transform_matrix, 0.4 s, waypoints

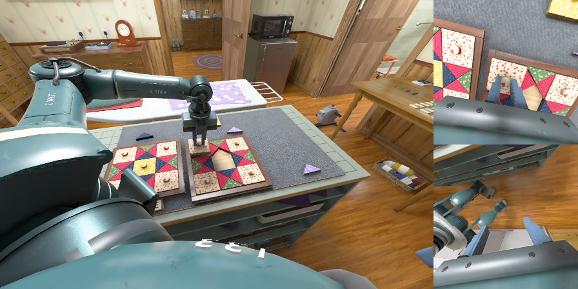R 374 -184 175, -19 13 -97, 81 -55 -23, 75. L 402 380 69, -1 11 -99, 78 -62 -8, 20. Base. Head 38 43. Camera 94 52 470, 57 46 -68, 62 -78 0
right matrix: 0.563 0.805 -0.186 0.374 0.827 -0.547 0.132 -0.184 0.005 -0.228 -0.974 0.175; gripper: 0.075
left matrix: 0.623 0.782 -0.014 0.402 0.778 -0.618 0.111 0.380 0.078 -0.080 -0.994 0.069; gripper: 0.020
base: 0.000 0.000 0.000
head: 0.671 0.750

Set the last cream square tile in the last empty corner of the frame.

right matrix: 0.565 0.806 -0.178 0.374 0.825 -0.551 0.125 -0.184 0.002 -0.217 -0.976 0.175
left matrix: 0.609 0.793 -0.009 0.403 0.788 -0.604 0.116 0.382 0.086 -0.078 -0.993 0.055; gripper: 0.016
